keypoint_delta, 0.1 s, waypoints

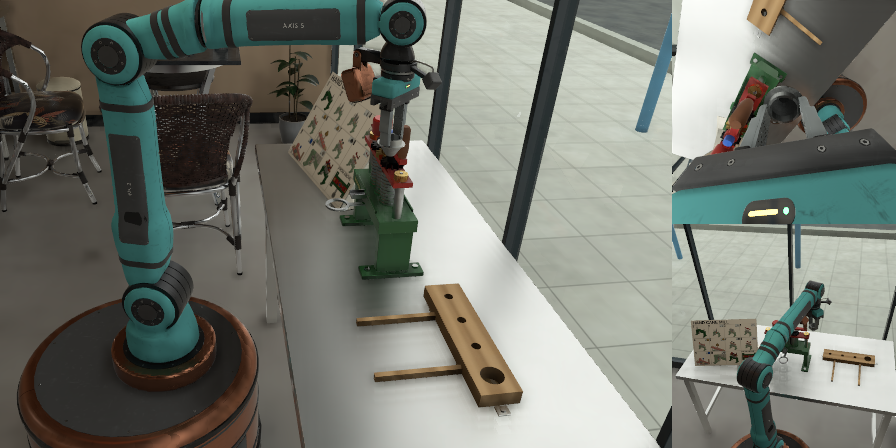R 133 446 1129, 0 100 -1, -57 0 -82, 41. Base. Camera 810, 2 50 87, 100 -5 0

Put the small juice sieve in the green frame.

R450550579488500496512500508 B499500500
